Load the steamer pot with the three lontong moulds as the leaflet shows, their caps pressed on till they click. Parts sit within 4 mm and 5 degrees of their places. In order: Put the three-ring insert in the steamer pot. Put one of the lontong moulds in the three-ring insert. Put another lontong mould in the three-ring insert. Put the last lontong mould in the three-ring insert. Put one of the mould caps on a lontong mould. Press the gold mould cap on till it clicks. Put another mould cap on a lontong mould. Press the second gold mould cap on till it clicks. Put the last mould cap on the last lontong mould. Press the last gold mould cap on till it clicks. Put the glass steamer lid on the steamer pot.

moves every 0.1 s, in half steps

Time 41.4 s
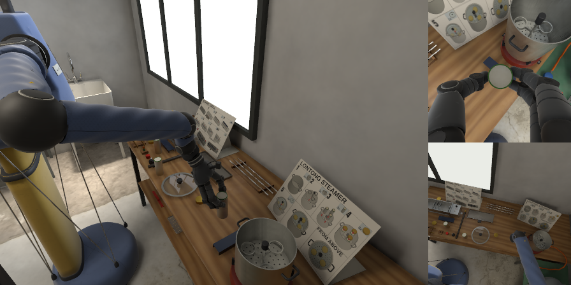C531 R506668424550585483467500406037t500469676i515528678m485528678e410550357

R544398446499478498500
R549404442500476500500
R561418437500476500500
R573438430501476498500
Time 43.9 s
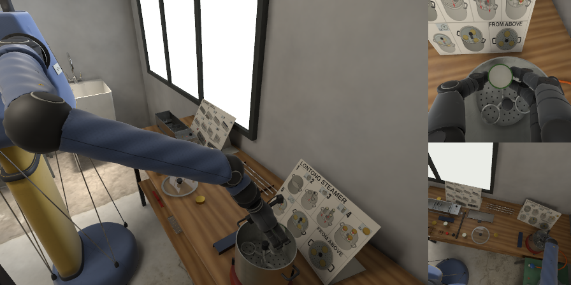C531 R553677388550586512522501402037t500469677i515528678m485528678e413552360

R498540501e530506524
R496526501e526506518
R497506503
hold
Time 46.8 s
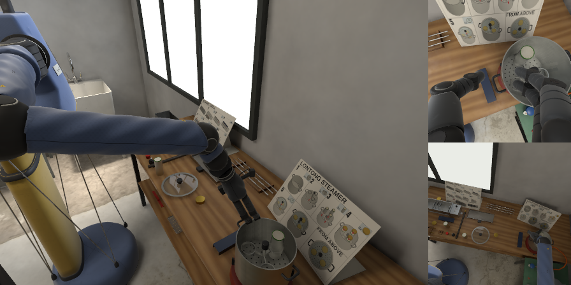C531 R527663407545589508514502401060t500458677i515541678m485540678e399549350

R402504583500510513500
R404504588502510513500
R408506591502508513500
R413508593500508513500
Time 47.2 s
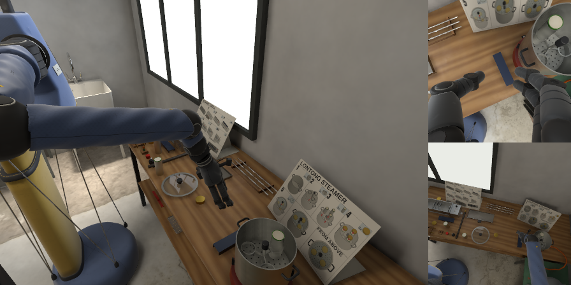C531 R506665426538592505506503400060t500458677i515541678m485540678e398549350

R417508596501508511500e538496520
R420508599501508511500e546494527
R421508601500508513500e558492534
R421510601500510513500e562496542
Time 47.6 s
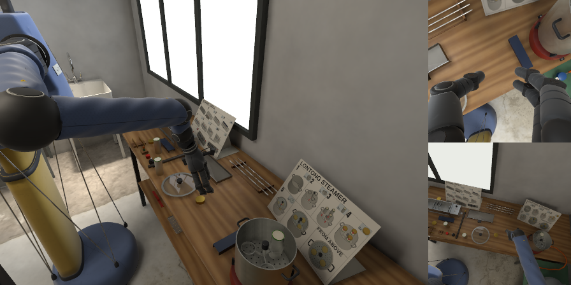C531 R489667447532595503499504400060t500458677i515541678m485540678e408548356

R421510601501510511500e565494547
R422510600501508511500e568494552
R422508600500508513500e571498563
R422508600500508513500e576498567
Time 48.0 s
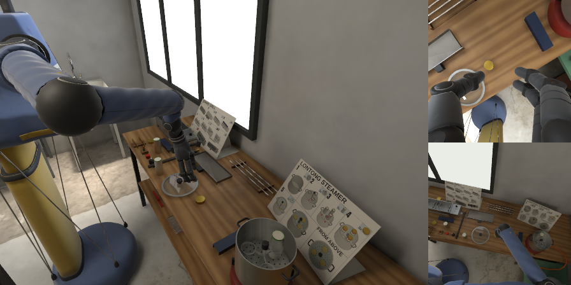C531 R474669466526597502493504400060t500458677i515541678m485540678e423547368

R422508600501508511500e574498573
R422508600501510511500e576500580
R424508600500510513500e575504592
R424508600500508513500e572508593
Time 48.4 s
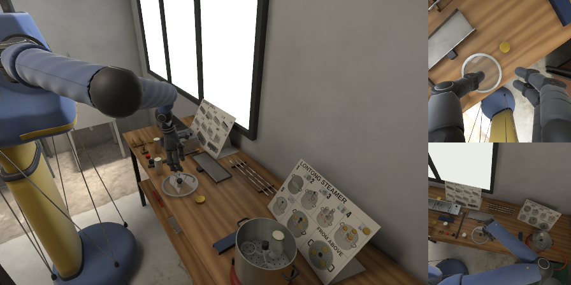C531 R455672491517598501484504401060t500458677i515541678m485540678e441547388

R422508598501508511500e563508601
R422508598501508511500e562506605
R422508598501508511500
R424508598501508511500
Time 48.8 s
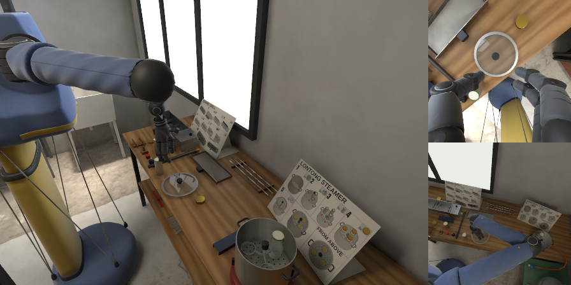C531 R438675513510599500477503403060t500458677i515541678m485540678e456548414

R425510596501508511500e543518613
R424508598501510511500
R425510594501510511500
R433528582500508508500
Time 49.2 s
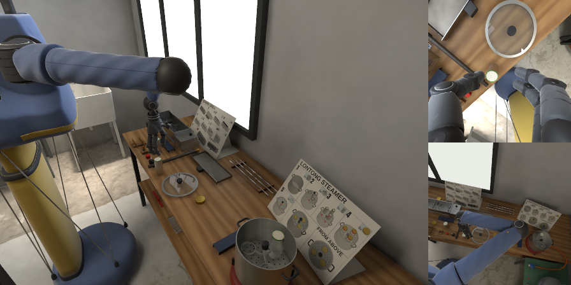C531 R422678534503600500470501405060t500458677i515541678m485540678e465553442

R446548567500506506500
R467552538e503544539
R488544513e498530508
R498524499
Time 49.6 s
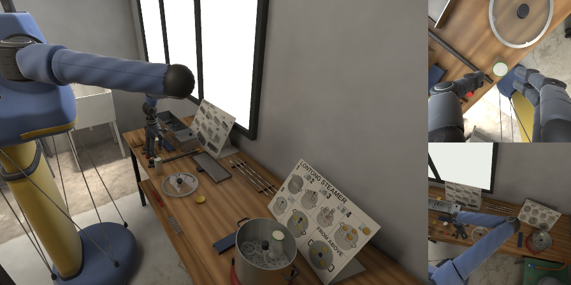C531 R416689541501600499468500405060t500458677i515541678m485540678e466562456

R498506499502500501500
R498496501
hold
hold
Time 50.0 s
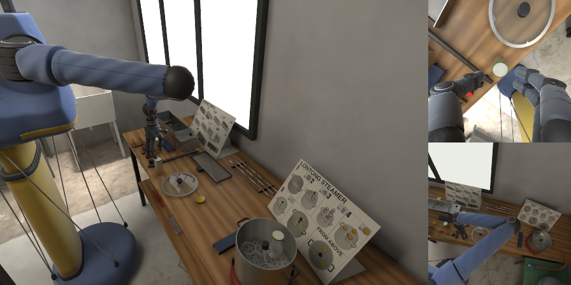C531 R416689541500600500468500405060t500458677i515541678m485540678e466563455

hold
R498498499
R498500499
hold
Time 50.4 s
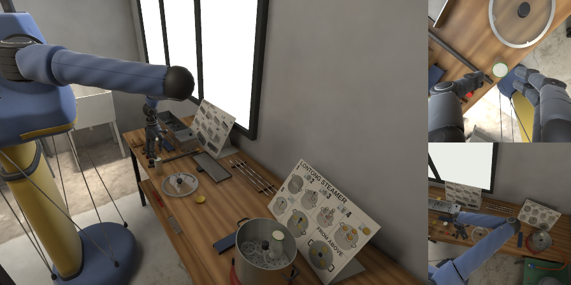C531 R416689541500600500468500405060t500458677i515541678m485540678e466563455

hold
hold
R498510501t500505500i500494500m500495500
R498526501
R498538499t500505500m500495500
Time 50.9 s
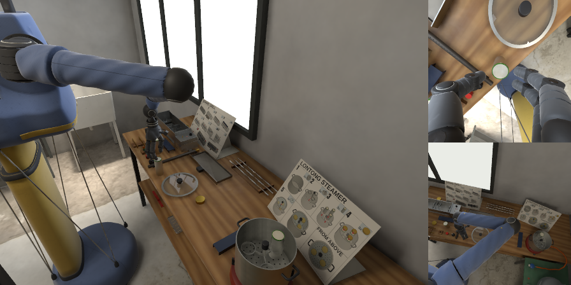C531 R416692541500600500468500405054t500461677i515537679m485537678e466565455

R498542499t500505500i500494500m500494500
R498538501t500505500i500494500m500494500
R496532501t500505500i500494500m500494500
R498522501t500506500i500494500m500494500
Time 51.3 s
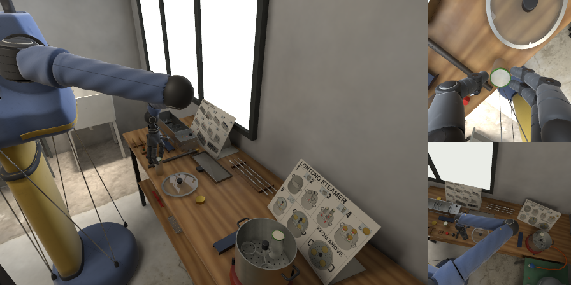C531 R417701540500600500468500405042t500466677i515530678m485531678e465572455

R498514501t500505500i500494500m500494500
R498508501t500501500i500499500m500499500
R498506501t500504499i500497499m500497499
Rt500507498i500495498m500495498
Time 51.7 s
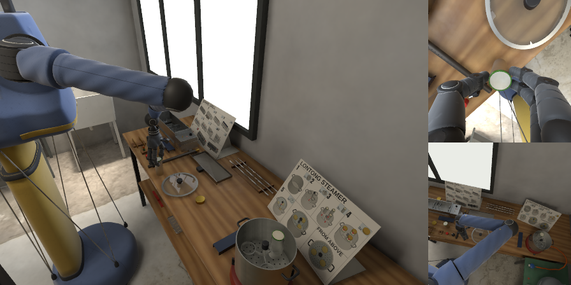C531 R417704541500600500468500405038t500468677i515528679m485529679e464573455

Rt500510497i500492498m500492498
Ri500493498m500493498
Ri500492498m500492498
R498494499
R498468499e503478490
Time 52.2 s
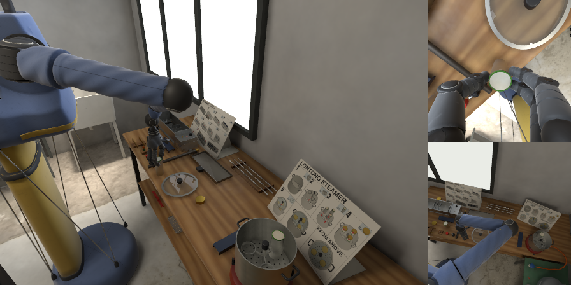C531 R417704540500600500468500405036t500469677i515528678m485528678e464573455

R504440493e505454483
R523432467
R546434437
R560444418
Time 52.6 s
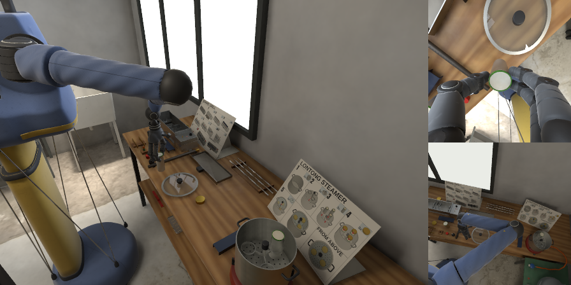C531 R421693535501600500468501405036t500469677i515527678m485528678e464562443

R567456411e469456374
R567462410e463458376
R569462410e456462378
R569462412e451470387
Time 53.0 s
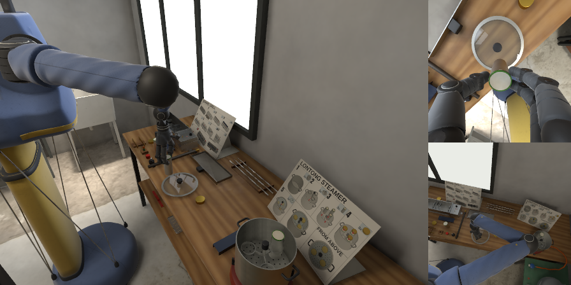C531 R438682512500600501468501405036t500469677i515527678m485528678e456553416

R569462412e449468394
R569462410
R569462410
R568460408
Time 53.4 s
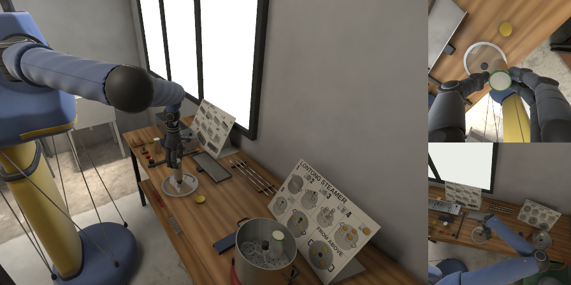C531 R453675495500600501468501405036t500469677i515527678m485528678e444547393

R567460410
R569460412e447482434
R569462410e451484441
R571460411e454492451
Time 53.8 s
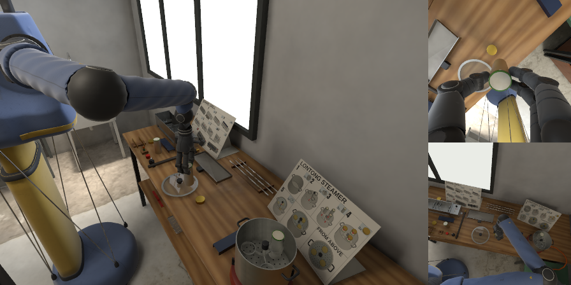C531 R471666472500600501468501405036t500469677i515527678m485528678e432544378

R569460410e458494454
R567462410e464496466
R569462410e469496470
R570460408499498498500e472498475
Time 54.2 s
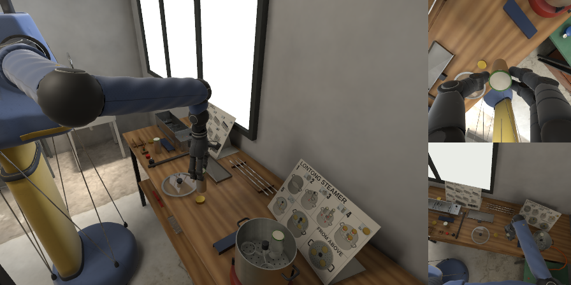C531 R487658451499600501468501405036t500469677i515527678m485528678e424543369

R569460410
R569460410
R569460410
R568462408
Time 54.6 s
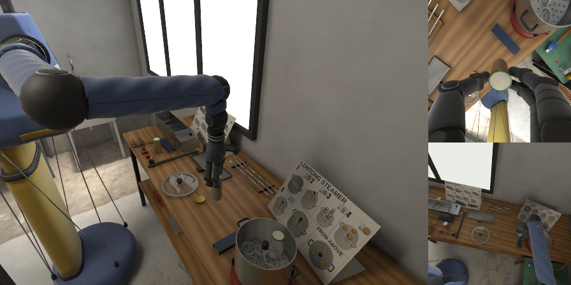C531 R503650430500600501469501405036t500469677i515527678m485528678e419542365

R568464408496500499500e506488506
R565468405
R563472404
R558484398
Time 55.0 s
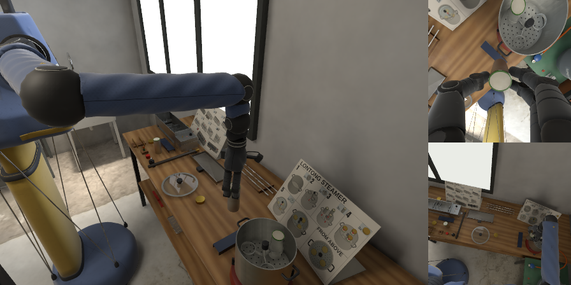C531 R518644409499600501469501405036t500469677i515527678m485528678e420540366

R554496397
R543520415
R530546436e525504522
R517566465
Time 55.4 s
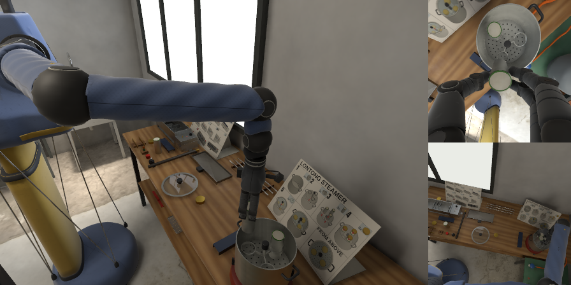C531 R528650389499600501469501405036t500469677i515527678m485528678e424541369

R505574491
R497564503
R495544503
R495522503
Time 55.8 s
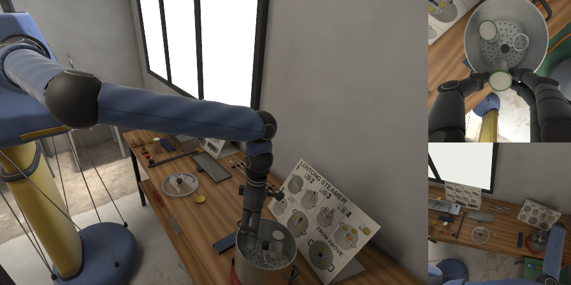C531 R529664388499600500469500405036t500469677i515527678m485528678e426544371

hold
hold
hold
hold
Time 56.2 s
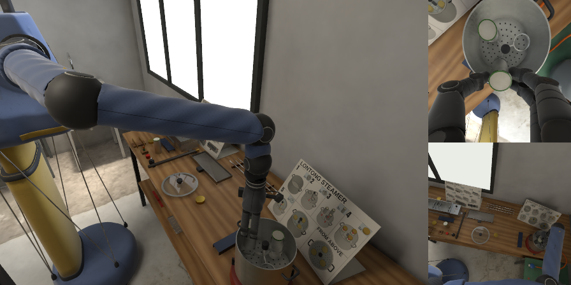C531 R529665388500600500469500405036t500469677i515527678m485528678e426545371

hold
R497494503
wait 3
R494510500
R492524500502500501500
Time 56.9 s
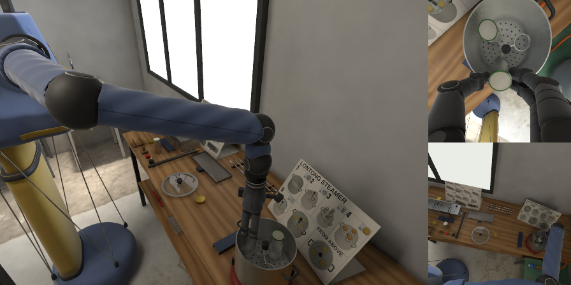C531 R530665388500600500469500405036t500469677i515527678m485528678e426545372

R494528500
R496526501
R496536501
R496546501
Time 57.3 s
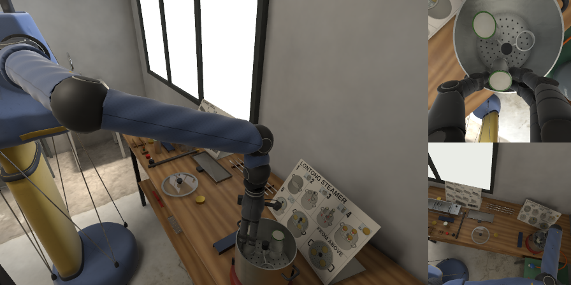C531 R529674388499600501469500405036t500469677i515527678m485528678e428548373

R496538501
R498522501
R496508501
hold
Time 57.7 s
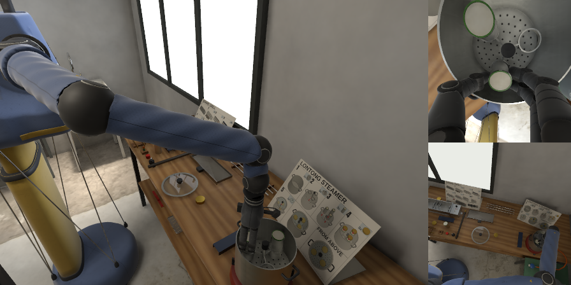C531 R529681388499600501469500405036t500469677i515527678m485528678e429550374

hold
hold
Rt500507498i500494499m500495499
R499494502t500502500i500498500m500498500
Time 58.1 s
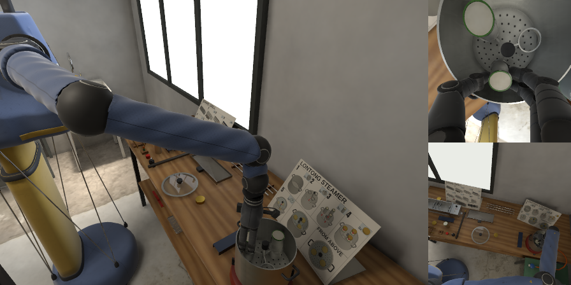C531 R529681388500600501469501405036t500469677i515527678m485528678e429550374

Rt500499500i500501500m500501500
R497492503t500498500i500502500m500502500
Rt500497500i500503500m500503500
Rt500497500i500503500m500503500
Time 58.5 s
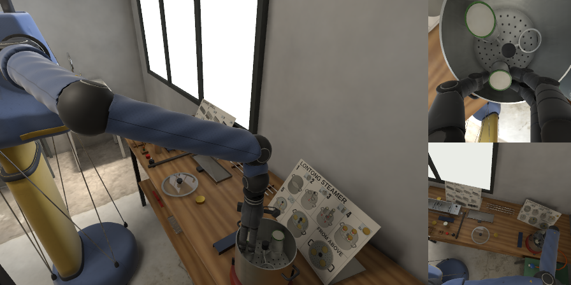C531 R529681388500600501469501405041t500467677i515530679m485531678e429550374

hold
Rt500499500i500503500m500502500
R498492501t500498500i500504500m500503500
R498466501t500493500i500509500m500508500
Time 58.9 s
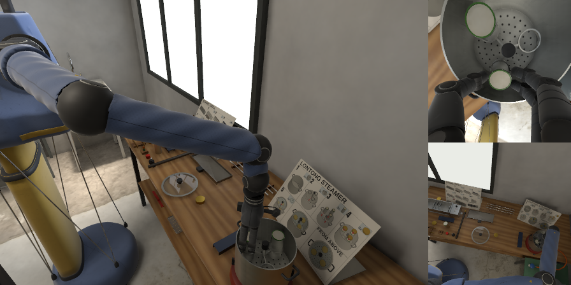C531 R529680388499600501469500405048t500464677i515534679m485534679e429550374

R494438505i500508499
R487416521500498500500
R478414544501494498500
R468446578501490496500e486484485
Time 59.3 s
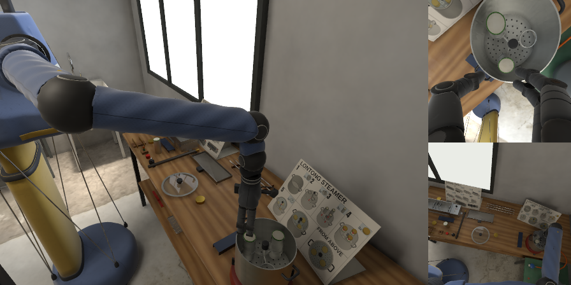C531 R526663395502600501472502404060t500458677i515541678m485540679e424546369

R458484604502488494500e490492491
R452500615502486494500e494500494
R446504615502484494500e494502492
R442506610502486492500
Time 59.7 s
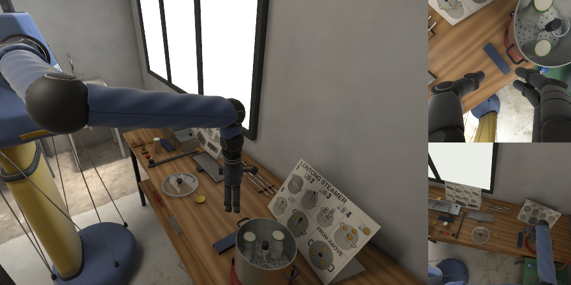C531 R517664416506600501482503402060t500458677i515541678m485540679e420544366

R438506609504486493500
R434506607504486493500
R431506609504486493500
R430508606504486495500e508502509
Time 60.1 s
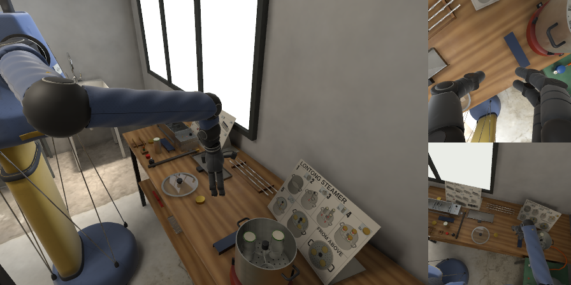C531 R504665440513599504492505400060t500458677i515541678m485540679e419546365

R431508604502486494500e519500514
R433506605502486492500e520502517
R429508604504486493500e521504519
R429508604504486493500e528504523
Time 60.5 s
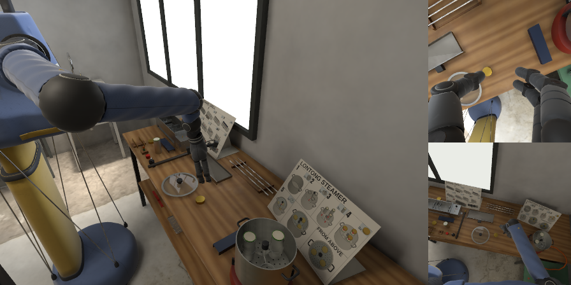C531 R487668466518598507505506400060t500458677i515541678m485540679e424546370

R431506602504486493500e534502531
R431506602504486495500e538504539
R431506604502486492500e544508547
R431506602502486492500
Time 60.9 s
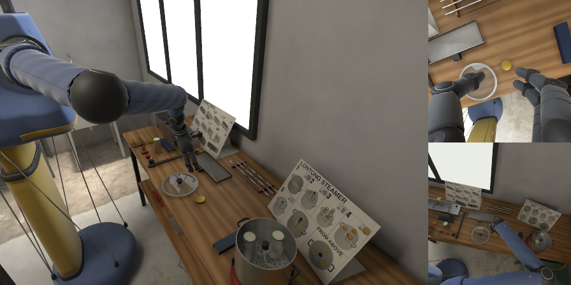C531 R474670486523597510514507401060t500458677i515541678m485540679e434546380

R431506604502486492500
R431508602502486492500e554514569
R431508602502484492500e556512578
R431506602502484494500e557512588
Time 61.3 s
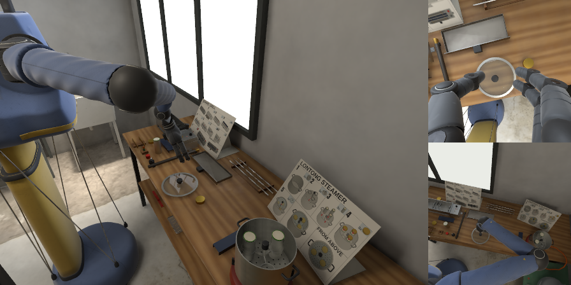C531 R459672509527595514526506404060t500458677i515541678m485540679e447548398

R431506602502486494500e555514602
R431506602502486492500e550520609
R431508602502486492500e549522615
R431508602502486492500e543520628
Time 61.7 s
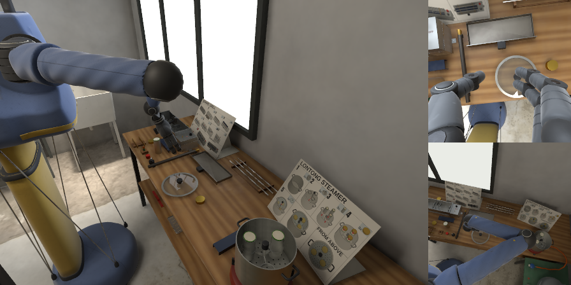C531 R443675535531593519538506408060t500458677i515541678m485540679e460552426

R431506602502486492500e537520634
R432506601502486492500e528520640
R434506599500486492500e521522644
R435506597500486492500e511522643
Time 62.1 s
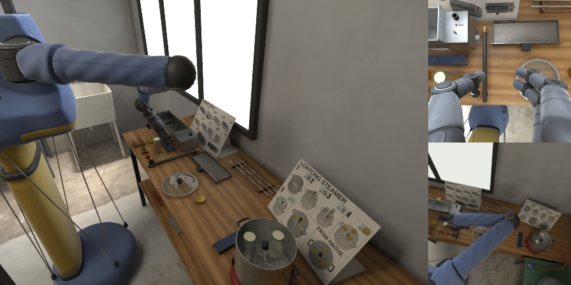C531 R428676557534591523548504412060t500458677i515541678m485540679e467556460

R435506597502486492500e500522638
R434510595502488492500e493522640
R435506597500488492500
R434506599500486492500
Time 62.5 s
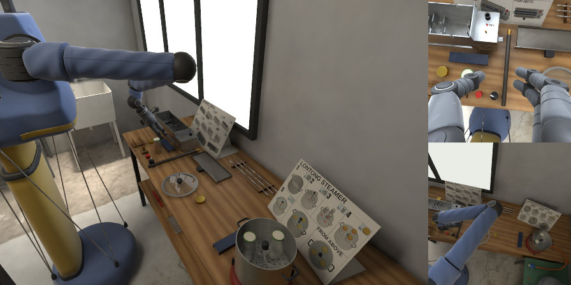C531 R414679579537589528557502418060t500458677i515541678m485540679e465559495

R432510601502486492500
R439522590502488492500e462498631
R448542576502488492500e461496616
R466550548
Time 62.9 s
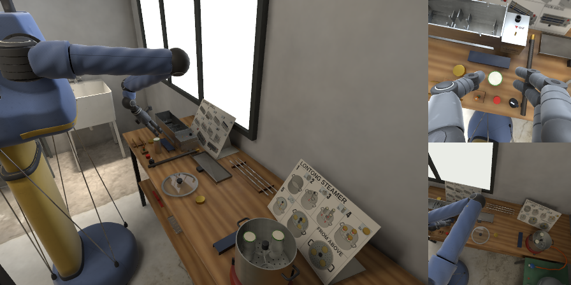C531 R402686598539586532564500423060t500458677i515541678m485540679e456561525

R484548518
R498530499
hold
R496498499
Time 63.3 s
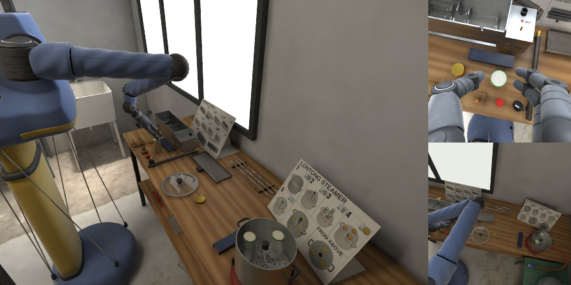C531 R402692599539586533564500423060t500458677i515541678m485540679e455567527

hold
hold
R498498501
hold
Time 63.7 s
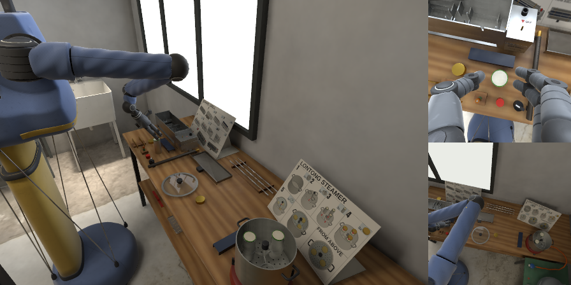C531 R401692599539586533564500423060t500458677i515541678m485540679e455567527

R497500497
hold
hold
R497510503t500502499i500499500m500498499
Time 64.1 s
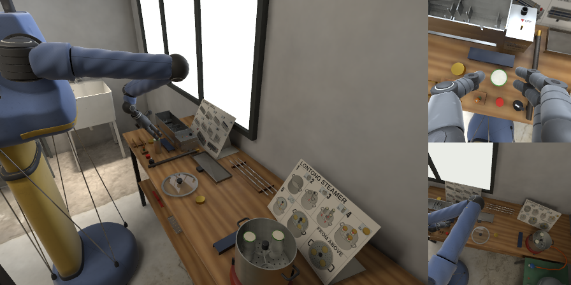C531 R401692598539586533564500423060t500458677i515541678m485540679e455567527

R496526505t500505499i500495500m500494499
R496536505t500505500
R497538503t500504500i500495500m500495500
R498536501t500504500i500495500m500496500
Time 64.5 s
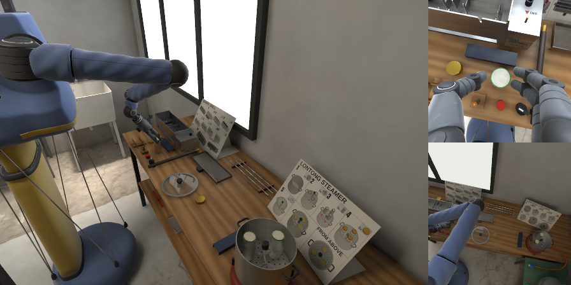C531 R401699599539586532564500423050t500463676i515537678m485535678e454573526

R498532501t500505500i500495500m500496500
R496522501i500495500m500496500
R496514499t500504500i500495500m500496500
R496508499t500504500i500495500m500501500
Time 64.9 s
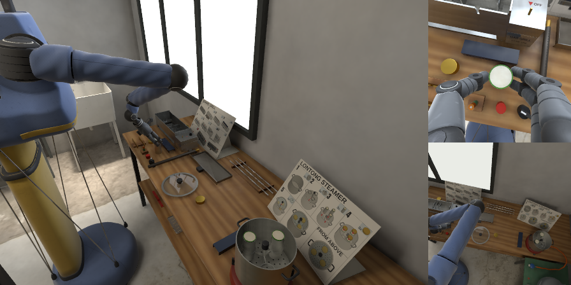C531 R401706599539586532564500423040t500468676i515531678m485531678e453578525

R498504501t500504500i500495500
Rt500502500i500499500m500498500
Rt500504499i500496499m500495500
Rt500505498m500494499
hold
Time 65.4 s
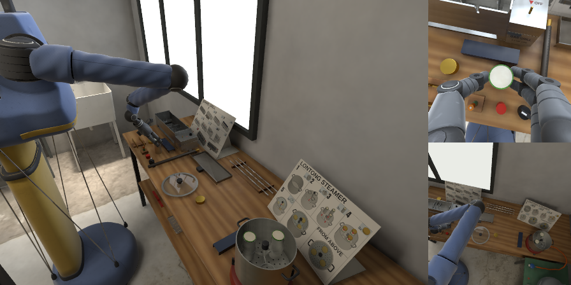C531 R401706599539586533564500423038t500470676i515530678m485531678e453578524

R496492501t500506499i500494499m500494499
R498468499t500506499
R502444492
R520434462500510500500t500508498i500494498e516446482
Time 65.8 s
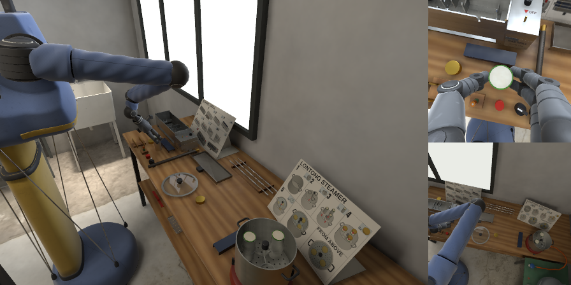C531 R402698597539586533564501423038t500469677i515529678m485530678e454574524

R540440431498520499500i500493498m500494498
R553454414498524499500t500509497
R559466403498526499500
R561472402499528498500
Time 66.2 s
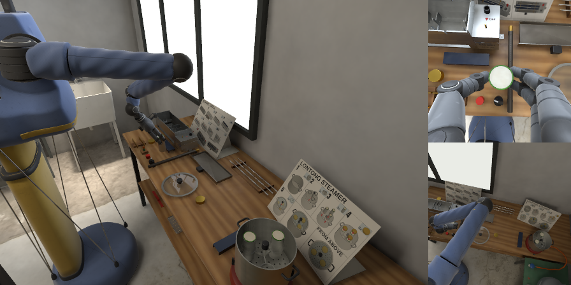C531 R415689577544586525549501413037t500470676i515529678m485530678e460564512

R559474401499528498500e524462428
R559472403498528499500
R561470403498528499500
R561470402498528499500
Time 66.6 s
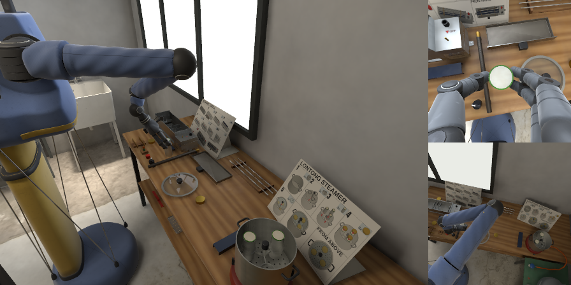C531 R429683555548586516530501404037t500470676i515529678m485530678e466556493

R559472401498528499500
R559470401499528498500e507462395
R559470403499526498500e500460389
R558470405498526499500e497462380
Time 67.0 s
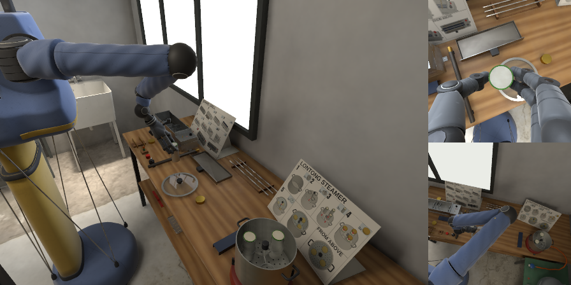C531 R444677533550586506509501400037t500470676i515529678m485530678e468547470

R559472403498528499500
R561470403498528499500
R561468403498526499500
R561470403498526499500e471472376
